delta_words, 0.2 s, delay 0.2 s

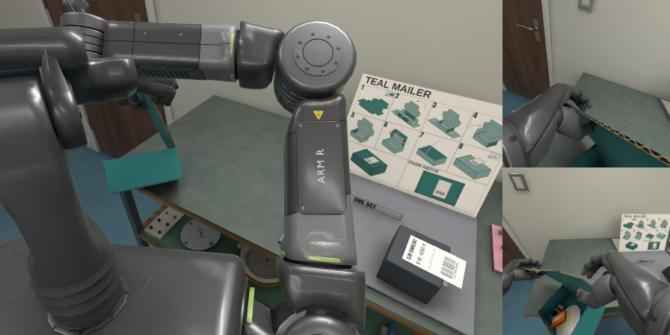R -209 298 577, -34 83 45, 79 -1 61, 29, tips 15 25 124, 24 69 125, 6 70 125, -10 40 65, -21 39 59. L -295 418 770, 74 67 5, 7 1 -100, 28, tips 15 -25 124, 24 -68 126, 6 -69 125, -10 -40 66, -22 -39 59. Base. Camera 1441, 2 65 76, 100 -3 0

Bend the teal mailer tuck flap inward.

R left 4 down 29 away 22 tipaway 1 ccw 1 close 10t501511498i500493499m500494499r500500499l500500499 L down 2 tipaway 0 close 1t500499500i500500500m500503500r500499500l500500500 B500500500
